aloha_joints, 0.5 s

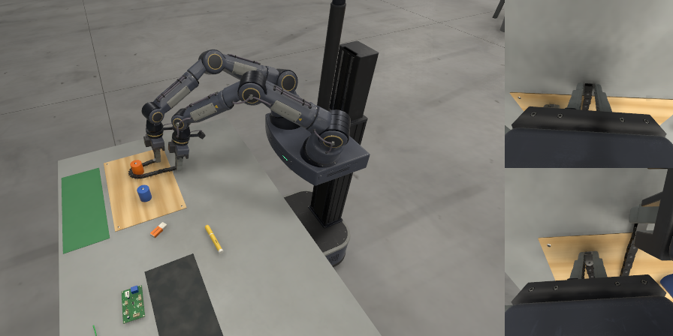R joints -1 65 5 51 -29 59 13, 678 -176 19, 13 1 -99, -4 100 0, 14. L joints -36 72 -14 57 -14 50 36, 607 -91 19, 24 -1 -97, 4 100 0, 22. Torso joints 527. Base. Camera 727 967 930, -29 -68 -68, -91 41 -1
[-0.623, 1.264, -0.239, 0.999, -0.250, 0.866, 0.631, 0.20, -0.009, 1.135, 0.092, 0.898, -0.504, 1.037, 0.227, 0.13, 0.527, 0.000, 0.000, 0.000]

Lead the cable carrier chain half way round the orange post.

[-0.623, 1.264, -0.239, 0.999, -0.250, 0.866, 0.630, 0.29, -0.009, 1.136, 0.092, 0.895, -0.504, 1.038, 0.226, 0.29, 0.527, 0.000, 0.000, 0.000]
